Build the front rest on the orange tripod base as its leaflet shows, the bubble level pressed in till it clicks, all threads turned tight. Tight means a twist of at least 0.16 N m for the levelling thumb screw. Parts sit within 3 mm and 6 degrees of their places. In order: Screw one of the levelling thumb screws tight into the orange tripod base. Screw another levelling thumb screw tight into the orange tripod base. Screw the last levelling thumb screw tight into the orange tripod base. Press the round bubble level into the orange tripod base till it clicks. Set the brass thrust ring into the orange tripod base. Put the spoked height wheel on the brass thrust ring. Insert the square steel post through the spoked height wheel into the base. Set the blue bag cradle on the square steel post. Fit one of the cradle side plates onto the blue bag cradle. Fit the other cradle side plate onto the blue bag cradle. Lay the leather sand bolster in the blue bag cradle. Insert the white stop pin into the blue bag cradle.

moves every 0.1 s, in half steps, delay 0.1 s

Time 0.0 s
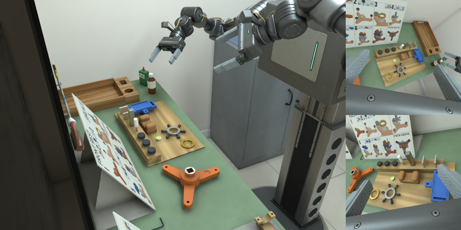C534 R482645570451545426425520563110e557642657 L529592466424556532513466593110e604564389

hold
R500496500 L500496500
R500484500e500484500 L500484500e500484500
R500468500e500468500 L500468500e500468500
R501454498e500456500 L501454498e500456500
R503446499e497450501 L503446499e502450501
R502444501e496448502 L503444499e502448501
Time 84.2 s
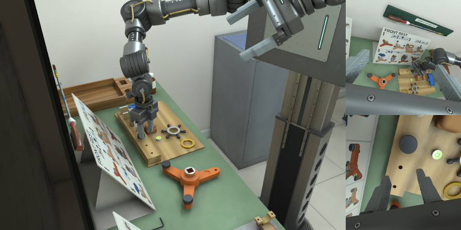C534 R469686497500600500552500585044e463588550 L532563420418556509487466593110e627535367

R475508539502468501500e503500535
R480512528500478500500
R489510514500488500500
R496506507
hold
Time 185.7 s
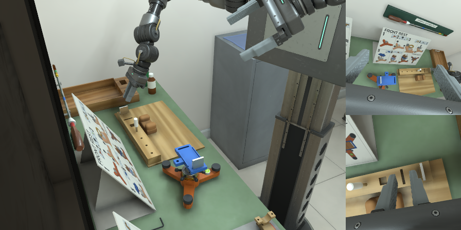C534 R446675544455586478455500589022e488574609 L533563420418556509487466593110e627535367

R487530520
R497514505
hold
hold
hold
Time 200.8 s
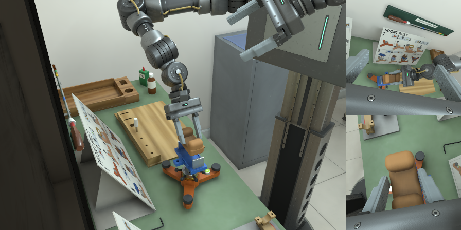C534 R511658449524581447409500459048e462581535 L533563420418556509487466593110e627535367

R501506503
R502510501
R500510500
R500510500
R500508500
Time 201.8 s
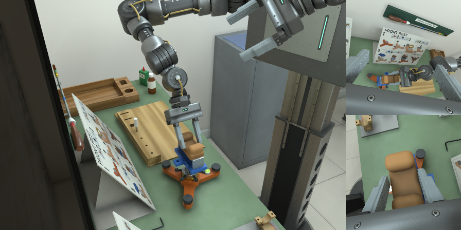C534 R512663449524581447409500459048e463584535 L532563420418556509487466593110e627535367

R500510500
R499510502
R499510502
R499510502
R502510501
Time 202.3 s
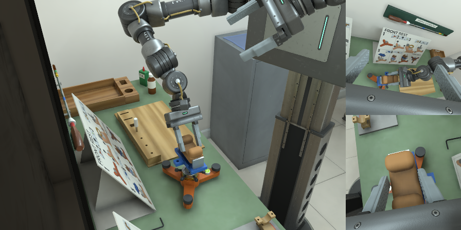C534 R511666449524582448409500459048e463586535 L533563420418556509487466593110e627535367

R502508501
R500508500
R500510500
R502510501
R502508501
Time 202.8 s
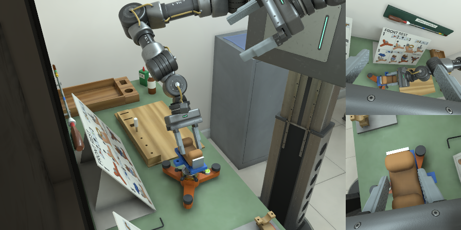C534 R511669449524582448409500459048e464588535 L533563420418556509487466593110e627535367

hold
hold
hold
hold
hold
R500498500500500500500
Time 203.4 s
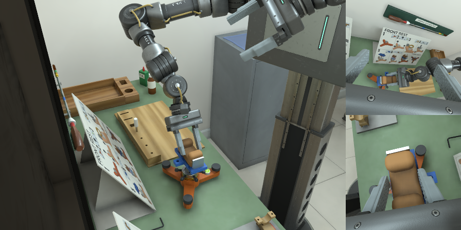C534 R511670449524582448409500459048e464589535 L533563420418556509487466593110e627535367

hold
hold
hold
R500500500500500500518
R500502500
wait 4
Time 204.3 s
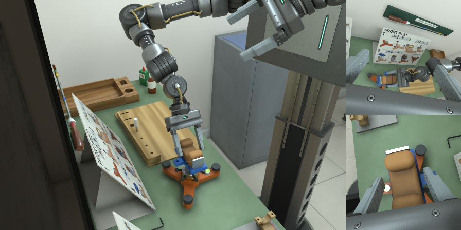C534 R511670449524582448409500459066e464589535 L533563420418556509487466593110e627535367

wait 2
R502494501
R500482500
R496466502500502500500
R489448514500508500500
R476444530500518500500
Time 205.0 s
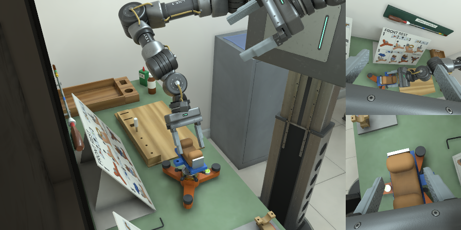C534 R511667449523582448409500459066e463587535 L533563420418556509487466593110e627535367

R462462549500528500500
R450484560500536500466
R444498569498540499500
R444502569498540499500e508496588
R444506569500540500500e510496585
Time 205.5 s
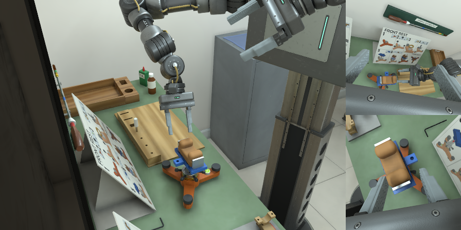C534 R503658460512582443402500480054e463582552 L533563420418556509487466593110e627535367

R445506564500540500500e513498580
R445508567500538500500e519498578
R444510569499538502500e521494575
R444512569499540502500e523498572
R443514570500540500500
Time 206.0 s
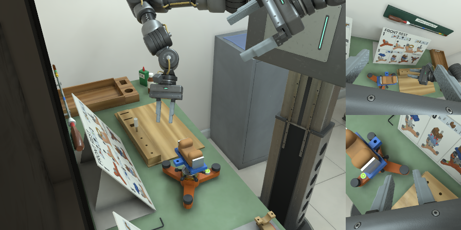C534 R487660479489581442402500518032e467581573 L533563420418556509487466593110e627535367

R445514572500540500500
R446516570499540502500
R446518570499540502500
R446522570500538500500
R446524570500538500500
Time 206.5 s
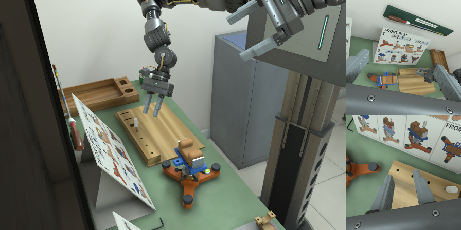C534 R475664496471581448413500549032e474581589 L533563420418556509487466593110e627535367

R446528570500538500500
R450534568499538502500
R458536559499532502500
R471534538502520501500
R485524519502510501500
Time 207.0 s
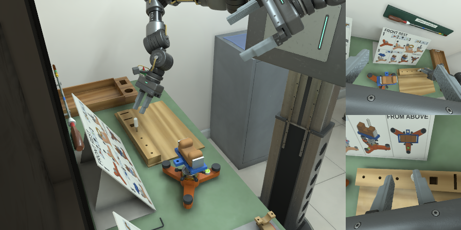C534 R460672515455580461435500576032e479580597 L533563420418556509487466593110e627535367

R497512505500504500500
hold
hold
hold
hold
R494508494
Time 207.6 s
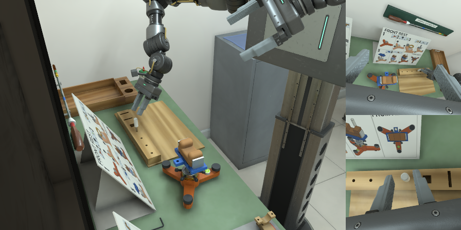C534 R459675518453580464439500579032e479581597 L533563420418556509487466593110e627535367

R489520491
R489536491
R491548492e484522469
R496546495
R497532498
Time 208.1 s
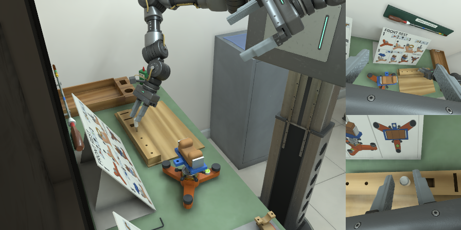C534 R456683516453580464439500579032e477585593 L533563420418556509487466593110e627535367

R501516503
R502504501
hold
R501500498500500500475
hold
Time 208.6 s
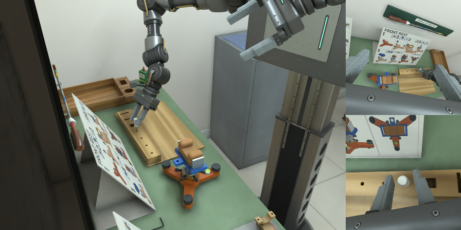C534 R456686516453580464439500579032e476587590 L533563420418556509487466593110e627535367

hold
hold
hold
hold
R500482500
R501464498
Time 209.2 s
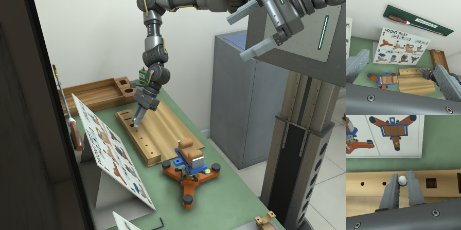C534 R456686516453580464439500579014e475587590 L533563420418556509487466593110e627535367

R505444482
R512432458
R520434432500498500500
R527446410500496500500
R531458399500494500500e455498395
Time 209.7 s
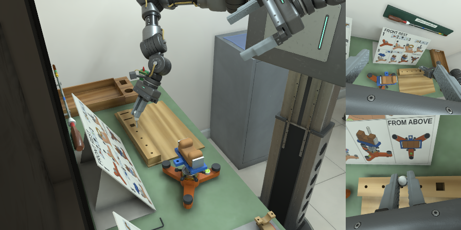C534 R459672506453580463438500579014e474583589 L533563420418556509487466593110e627535367

R536464399e451490372
R542466401502496501500e456490353
R548470403502496501500e465488340
R553474406501496498500e481480333
R555478407501496498500e494472330
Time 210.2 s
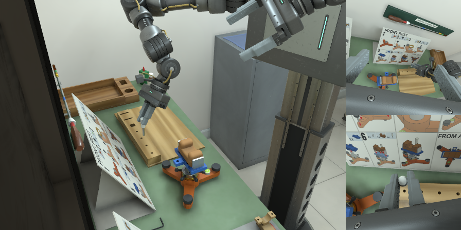C534 R469663480455580461435500576014e463581557 L532563420418556509487466593110e627534367

R561480408500496500500e512470325
R567482410502496501500e526458318
R573484416502496501500e548446322
R575486420500496500500e561440335 Le500502500
R577494428501496498500e572446354
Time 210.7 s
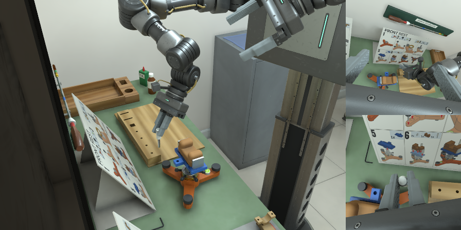C534 R485658457456580459432500573014e466572513 L532562420418556509487466593110e627534367

R569498440501496498500e570462383
R551500457500496500500
R532508476
R515506491
hold
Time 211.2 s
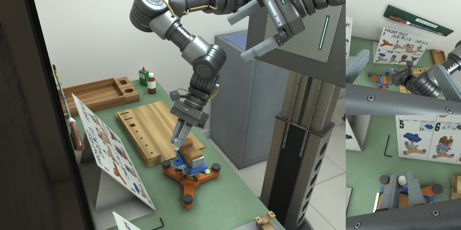C534 R498658445457580459430499571014e481564486 L533563420418556509487466593110e627535367

hold
hold
hold
R500500500
R500506500
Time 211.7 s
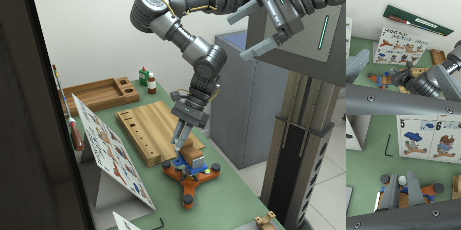C534 R499658445458580458430500571014e481565486 L533563420418556509487466593110e627535367

R499510502
R499512502
R500510500
R500510500
R500510500
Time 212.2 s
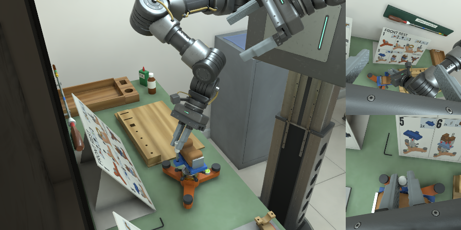C534 R499661445458581458430500571014e481567486 L533563420418556509487466593110e627535367

R500512500
R500512500
R500512500
R500510500
hold
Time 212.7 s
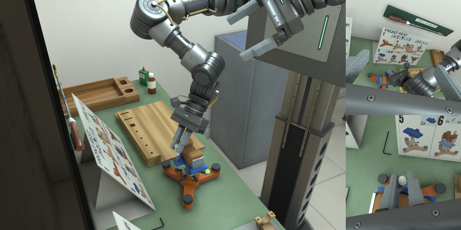C534 R498664445458581458430500571014e481570486 L533563420418556509487466593110e627535367

hold
hold
R500500500500500500518
hold
hold
hold
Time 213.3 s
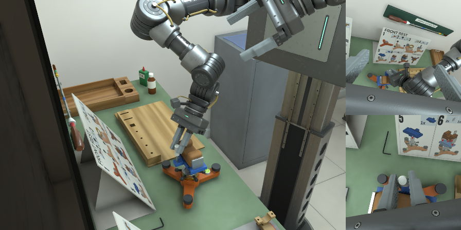C534 R498664445457580458430500571025e481570486 L533563420418556509487466593110e627535367

hold
hold
hold
hold
R502492501
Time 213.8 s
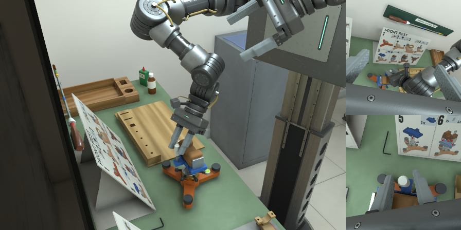C534 R498664445458580458430500571032e481571486 L533563420418556509487466593110e627535367

R502480501
R502458494500500500540
R505434484500500500540e520422484
R516434460497500501540e538414467
R527454427495500504540e553446451
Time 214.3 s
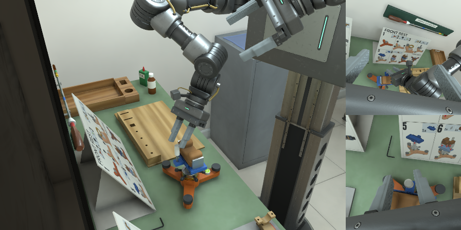C534 R499654443458580458430500571042e482562485 L532563420418556509487466593110e627535367

R534476406497500505540
R535486401497500505540
R528488418495500504532
R518492445
R511496471
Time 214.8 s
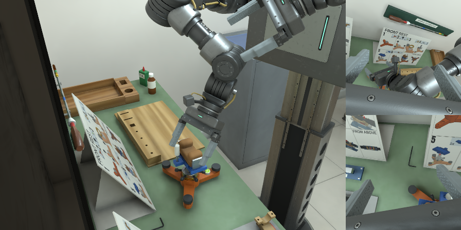C534 R507649421455577455430500571110e495556472 L533563419418556509487466593110e627535367

R504498490
hold
hold
hold
hold
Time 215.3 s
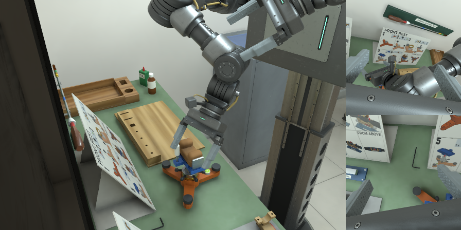C534 R507649419455577455430500571110e497556471 L533563420418556509487466593110e627535367

hold
hold
hold
hold
hold
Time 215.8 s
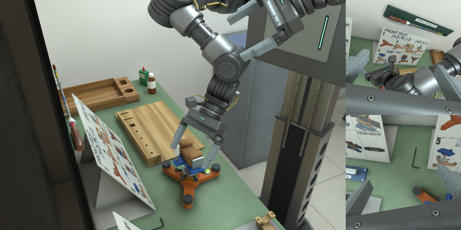C534 R507649419455577455430500571110e497556471 L533563420418556509487466593110e627535367

hold
hold
hold
hold
hold
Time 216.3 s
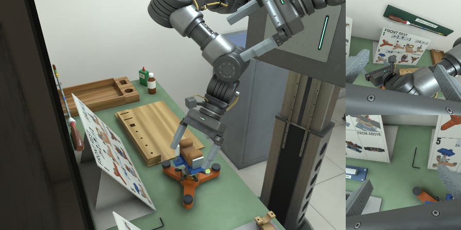C534 R507649419455577455430500571110e497556471 L533563420418556509487466593110e627535367

done
